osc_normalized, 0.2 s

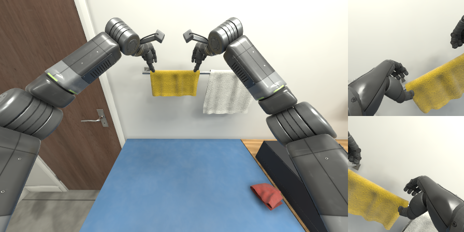R 688 -99 726, 56 17 -81, 82 0 57, 46, tips 15 17 124, 21 78 125, 4 78 125, -13 78 122, -28 80 109. L 688 97 725, 56 -18 -81, -82 0 -57, 47, tips 15 -16 124, 21 -78 125, 4 -78 125, -13 -79 122, -27 -80 109. Base. Head 0 30. Camera 90 1 799, 86 0 -51, 0 -100 0

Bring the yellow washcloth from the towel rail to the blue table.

[0.020, -0.003, -0.006, 0.000, 0.000, 0.000, 0.03, 0.000, 0.000, 0.000, 0.000, 0.000, 0.000, 0.000, 0.000, 0.000, 0.000, 0.000, 0.000, 0.000, 0.000, 0.000, 0.027, -0.002, -0.003, 0.000, 0.000, 0.000, 0.02, 0.000, 0.000, 0.000, 0.000, 0.000, 0.000, 0.000, 0.000, 0.000, 0.000, 0.000, 0.000, 0.000, 0.000, 0.000, 0.000, 0.000, 0.000, 0.000, 0.000]
